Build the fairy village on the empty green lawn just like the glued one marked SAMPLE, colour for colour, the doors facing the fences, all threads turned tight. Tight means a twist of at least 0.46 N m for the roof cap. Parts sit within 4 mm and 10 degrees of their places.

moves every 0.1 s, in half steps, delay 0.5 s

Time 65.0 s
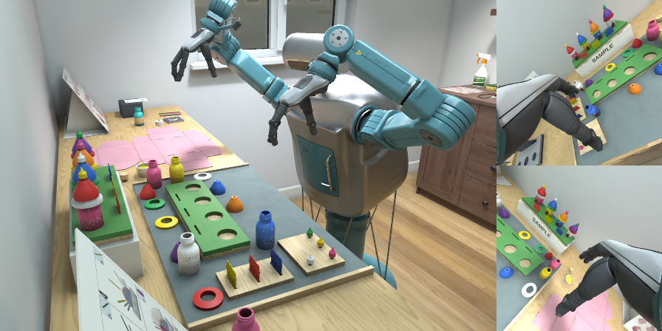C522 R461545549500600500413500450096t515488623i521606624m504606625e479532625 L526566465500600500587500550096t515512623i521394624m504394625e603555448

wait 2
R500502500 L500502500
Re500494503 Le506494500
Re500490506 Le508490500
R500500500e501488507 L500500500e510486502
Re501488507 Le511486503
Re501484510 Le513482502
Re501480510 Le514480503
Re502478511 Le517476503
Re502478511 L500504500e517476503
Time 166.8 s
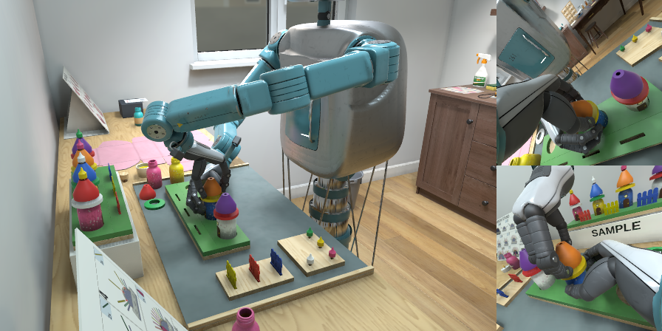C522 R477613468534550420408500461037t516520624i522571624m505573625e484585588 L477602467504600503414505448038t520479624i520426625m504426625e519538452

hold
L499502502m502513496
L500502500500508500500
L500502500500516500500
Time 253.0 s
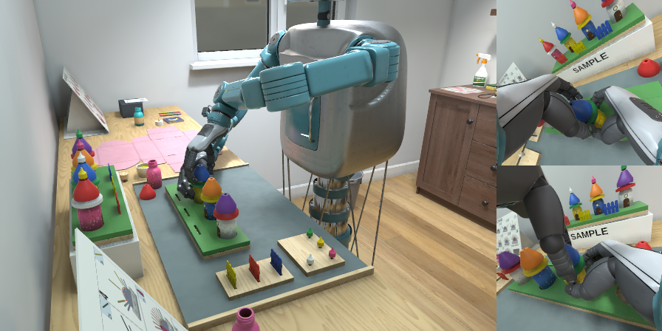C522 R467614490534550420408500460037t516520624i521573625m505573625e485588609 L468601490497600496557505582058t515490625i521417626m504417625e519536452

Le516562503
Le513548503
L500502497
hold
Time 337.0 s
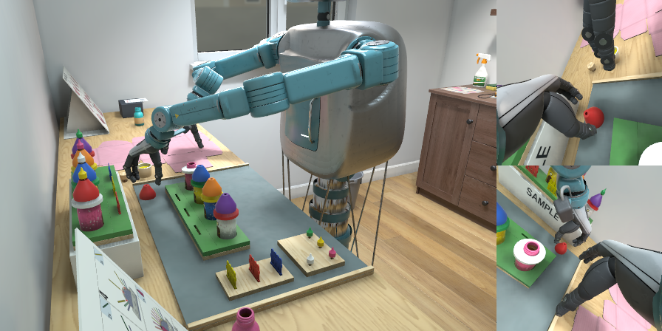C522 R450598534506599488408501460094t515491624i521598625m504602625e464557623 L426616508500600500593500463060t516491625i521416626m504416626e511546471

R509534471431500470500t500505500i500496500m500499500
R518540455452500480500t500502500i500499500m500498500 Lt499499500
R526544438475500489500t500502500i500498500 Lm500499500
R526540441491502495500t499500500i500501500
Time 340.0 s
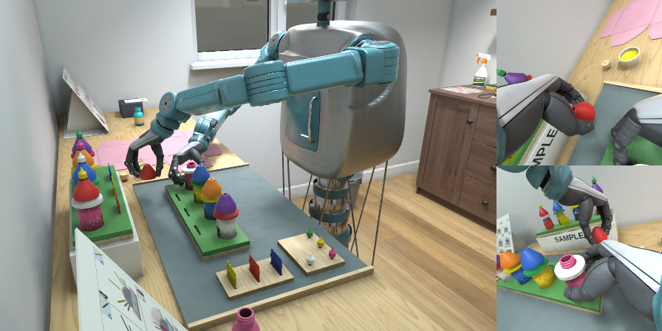C522 R458613512534550420408500460049t515515624i521579625m504580625e483582629 L428605506500600499600500502040t515484624i521429625m504428625e510535467

L569474514498422499500e494534529
L578474519500422497500t501483497i499510498e493528533
L580480520500424497500
L575486519500428497500
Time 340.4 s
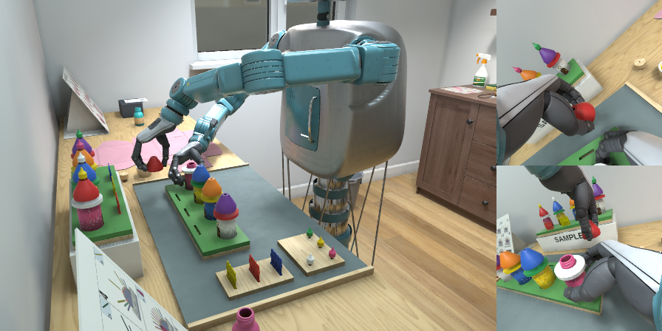C522 R458613512534550420408500460049t515515624i521579625m504580625e483582629 L434598506499600499583501555040t515484624i521429625m505428625e508531473

L559504514500444497500e494510529
L532526509500472497500t501482497i500511498
L512534505
L503522503501498496500t501484497i499509498
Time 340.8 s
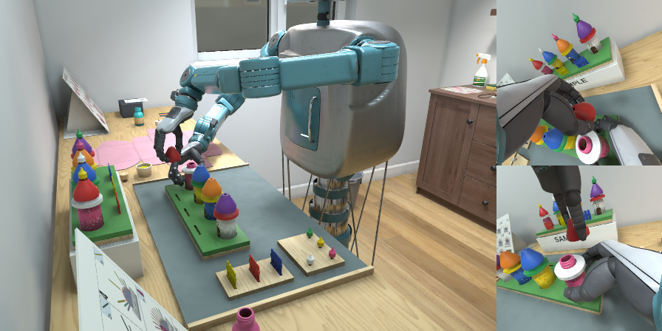C522 R458613512534550421408500460049t515515624i521579625m504580625e483582629 L449592509498600499542502591040t515484624i521429625m505428625e507536478

Lt501487498i499507498m500505499
hold
hold
Lt501486498i500509499m500506499
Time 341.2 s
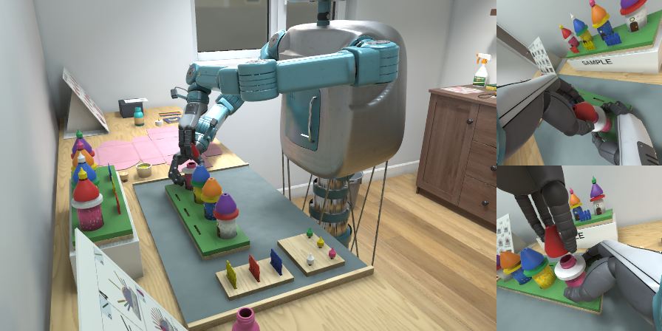C522 R458613512534550421408500460049t515515624i521579625m504580625e483582629 L458594511499600498512502599040t515483624i521429625m505428625e506539482

L497502497500500494500t501485498
L493506496499500486500i500509498
L490508494499500483500t500486498m500506498
L491508495499500486500t500487498i499507498
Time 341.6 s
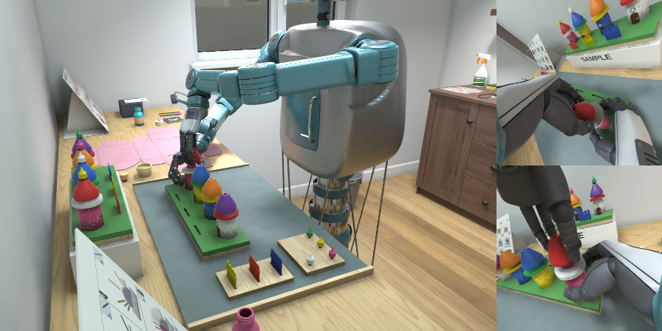C522 R458613512534550421408500460049t515515624i521579625m504580625e483582629 L459596511500600498511502599041t516484624i521428625m504427625e506539482

L494506498499500492500
hold
L501502498t500486498i500508499
hold
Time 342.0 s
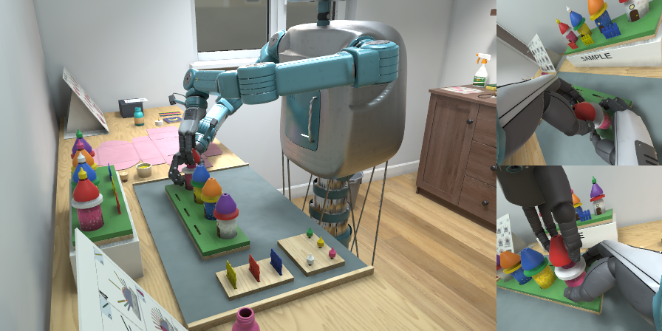C522 R458613512534550421408500460049t515515624i521579625m504580625e483582629 L458596511505600498511501599040t516484624i522429626m504427626e506540484

L503500500
L504500501
Lt500487498
L503500500500500503500i499507498
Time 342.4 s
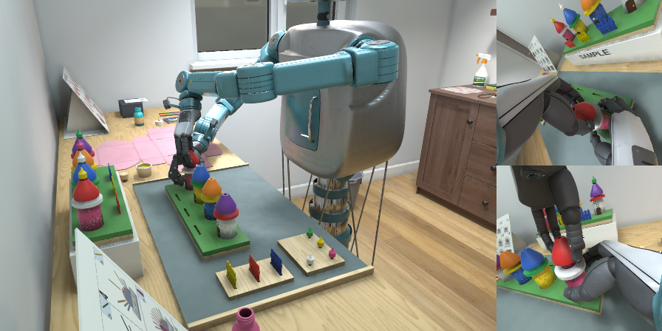C522 R458613512534550421408500460049t515515624i521579625m504580625e483582629 L457598510512599497511501599040t516484624i521429625m504428625e506540487

L503500500501500508500
L503502500502500513500
L504504498503500515500
L504504498501500514500t500486498i500508499
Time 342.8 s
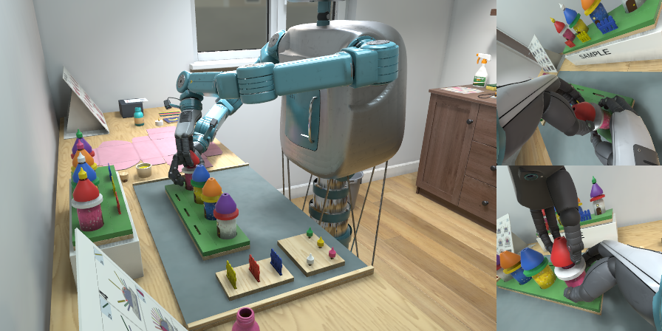C522 R458613512534550421408500460049t515515624i521579625m504580625e483582629 L458598510512599497511501599040t516484624i522429626m504428625e506540486

L503504500501500508500t500485498
L500504500
L499504502t500486498
L497504500t500487498
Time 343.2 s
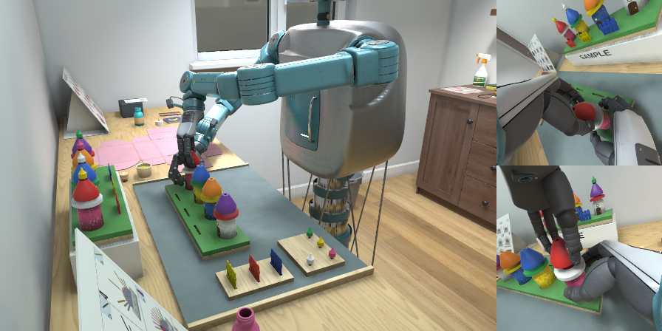C522 R458613512534550421408500460049t515515624i521579625m504580625e483582629 L458598510505600498511501599041t516484624i521429625m504428625e507541482

L500502500
Li500507498
L500502500t499488498
hold
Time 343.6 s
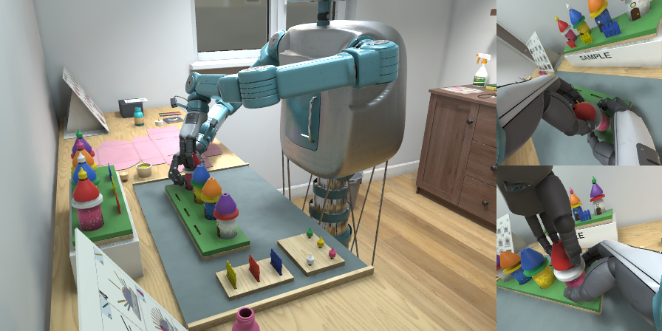C522 R458613512534550421408500460049t515515624i521579625m504580625e483582629 L458599510500600499511501599040t516484625i521429626m504428625e507541481

Rt500501500i500499500m500499500 Lt500486498i499508499
Rt500507500i500494500m500494500 Lt500484497i499508498
Rt500512500i500489500m500488500 Lt500482497i499510498m500507498
Rt500505500i500497500m500499500 Lt500480496i499511497
Rt501514497i500494499m500499499 Lm501508498
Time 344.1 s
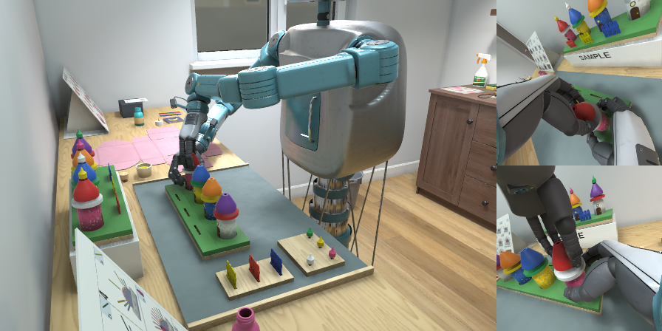C522 R458613512534550421408500460049t515515624i521579625m504579625e483582629 L458599510500600499511501599041t515484624i522429625m504428625e507542481

Rt502527492i500487496m500496497
Rt503531490i499483495m500492497 Lt501479496i500512497
Rt503532490i499479494m500489497 L500502500500518500500
Rm500488498 L499502502500542500500t500479496
L499502502500572500500
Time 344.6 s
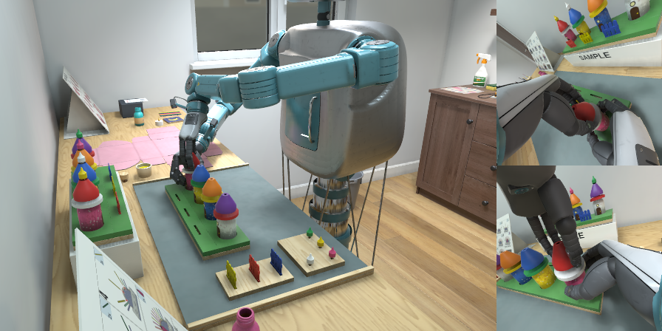C522 R458613512535550421408500460039t515520624i521573625m504575625e483582629 L458599510500600499511501599040t515483624i521429625m504428625e507542481

L499502504500596500500
L499502504500608500500
L502502504500612500500
L502502504498612499500
L502502504500612500500
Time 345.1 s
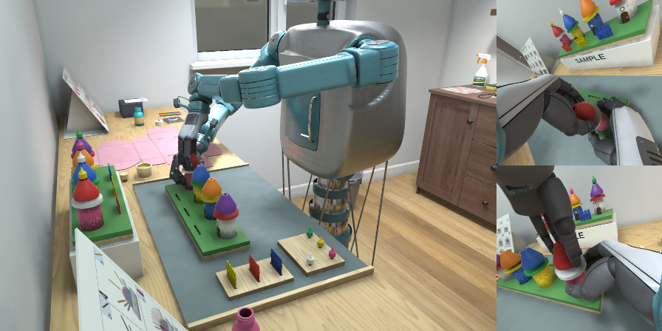C522 R458613512534550420408500460037t515521624i521573625m504573625e483582629 L458599510500600499531501595040t516483624i522429625m504428625e508540475

L502502504501614498500e545480428
L506502502501614498500
L506502502501600498500
L503502503501582498500e516474482
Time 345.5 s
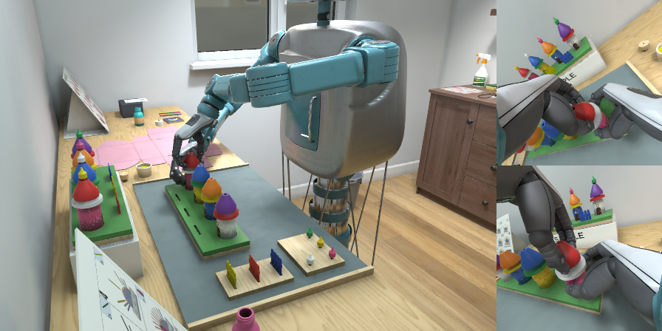C522 R458613512534550420408500460037t515520624i521572625m504573625e483582629 L458600511499600498588501547040t516483624i522429625m504428625e515536458

L502502501501572498500
L501502498500568500500
L501502498500566500500
L500502500500566500500e496552505
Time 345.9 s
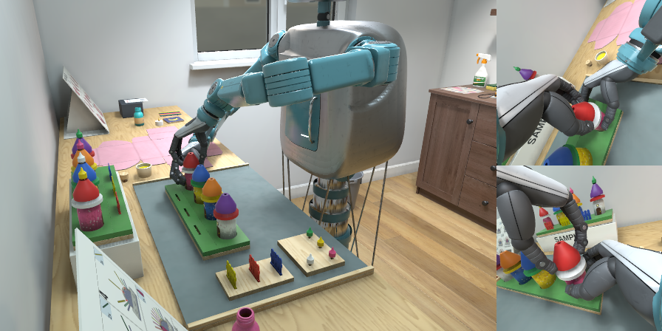C522 R458613512534550421408500460037t515520624i521572625m504573625e483582629 L458600512499600498595500469040t515483624i521429625m504428625e523532446

L502502501500572500500t502480496e494578513
L504502498501586498500e484582534
L504502498501600498500
L504502498498610499500
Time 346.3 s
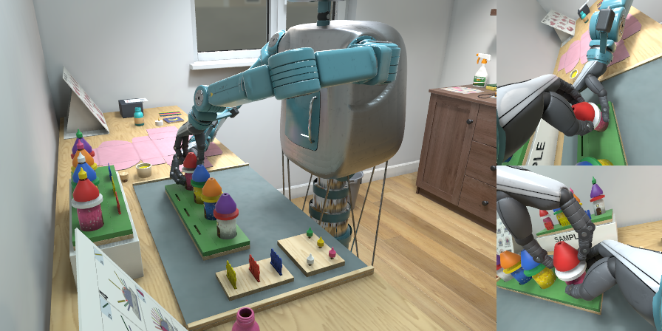C522 R458613512534550420408500460037t515520624i521572625m504573625e483582629 L459600512499600498568500426040t514483624i521429625m504428625e523530446

L506502500498610499500
L504502498498594499500
L503502500498572499500
L503502500498540499500
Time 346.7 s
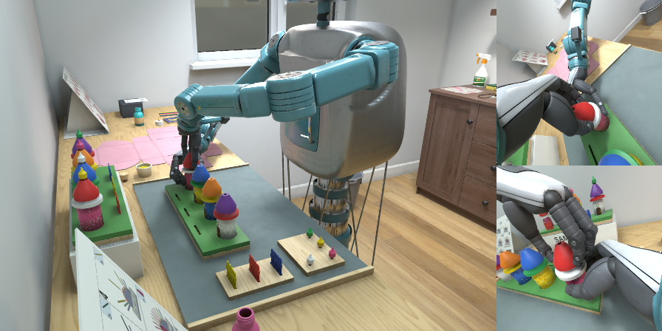C522 R458613512534550421408500460037t515520624i521572625m504573625e483582629 L459600512499600500519500402040t515483624i521429625m504428625e520544452

hold
hold
L503502500498502499500
hold
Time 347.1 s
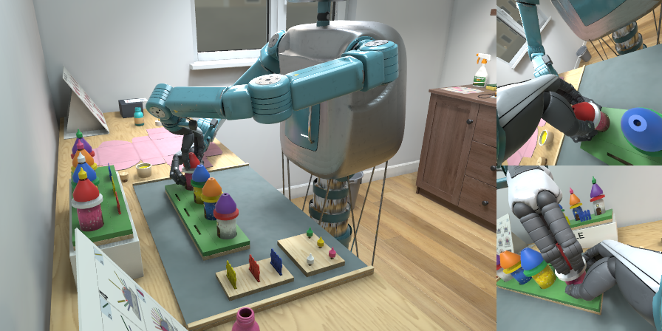C522 R458613512534550420408500460037t515520624i521572625m504573625e483582629 L460600511499600501450500413040t515484624i521430625m504428625e510544471

hold
L500500500500500500500
hold
hold
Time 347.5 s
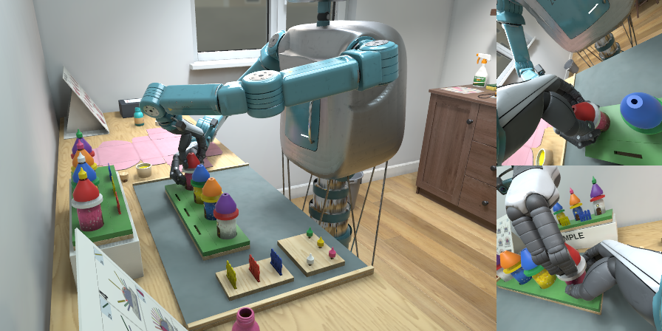C522 R458613512534550420408500460037t515520624i521572625m504573625e483582629 L460600511499600501441500419040t516484624i521430625m504429625e509544474

hold
Rt502533489i499481495m501490497 L500500500500500500500
hold
hold
hold
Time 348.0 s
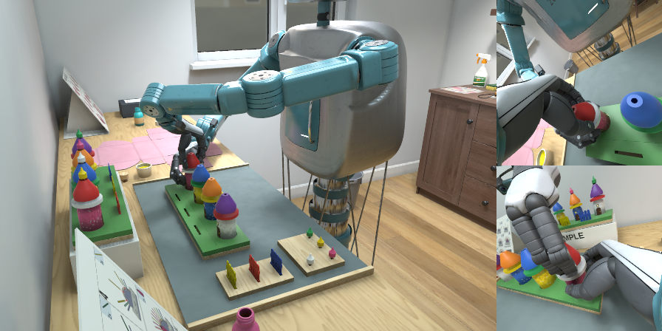C522 R458613512534550420408500460037t515520624i521572625m504573625e483582629 L460600511498600501441500420040t516484624i521430625m504429625e509544474

hold
R498502499 Lt500489499i500505499m500504499
R498504499 L500500500498496499500t501500500i500501500m500501500
R500508500 L500502500498476496500t500501500i500499500m500499500
R500510500 L500506500500450497500t500501500i500498500m500498500
L498508499501420498500t500501500i500497500m500497500
R500512500 L498506499503400500500i500497500m500497500e557512393
L498502499504394501500t500506500i500490500m500490500
R500512500 L497502497504396501500t500504500
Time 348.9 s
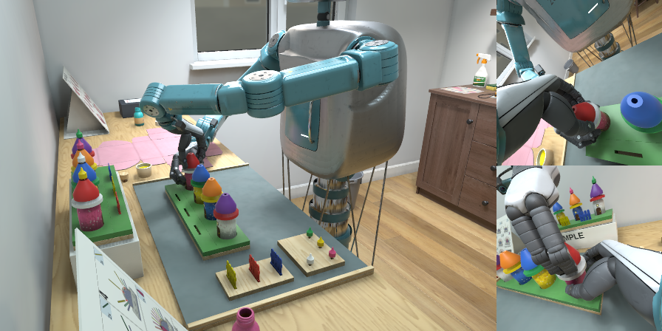C522 R458613512534550420408500460037t515521624i521572625m505573625e483582629 L460600511499600501443500418042t516486624i522430625m504428625e510544472

L497502500503404503500t500501500i500493500
L497500500503414503500
L499498502503422503500
L500500500502424501500
